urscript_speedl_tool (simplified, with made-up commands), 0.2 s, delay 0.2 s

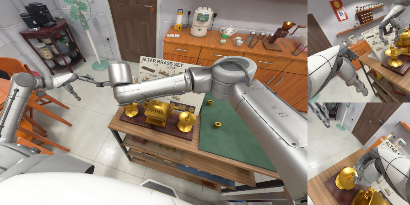R -136 471 437, 0 100 -3, -5 3 100, 29, tips 15 28 134, 26 74 135, 7 73 135, -11 44 71. L -371 475 473, 44 89 12, -55 38 -75, 104, tips 9 10 133, 25 -112 135, 6 -113 135, -11 -113 131. Base. Camera 652, 0 78 63, 100 0 0

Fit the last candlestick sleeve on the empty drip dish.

right: speedl(in_tool([-0.077, -0.028, -0.120, 0.00, 0.00, 0.00]), a=5)
right: rq_move(168)
right: set_thumb([0.000, 0.000, 0.000])
right: set_index([0.000, 0.000, 0.000])
right: set_middle([0.000, 0.000, 0.000])
right: set_ring([0.000, 0.000, 0.000])
left: speedl(in_tool([0.000, 0.000, 0.000, 0.00, 0.00, 0.00]), a=5)
left: rq_move(0)
left: set_thumb([0.000, 0.000, 0.000])
left: set_index([0.000, 0.000, 0.000])
left: set_middle([0.000, 0.000, 0.000])
left: set_ring([0.000, 0.000, 0.000])
set_base([0.000, 0.000, 0.00])
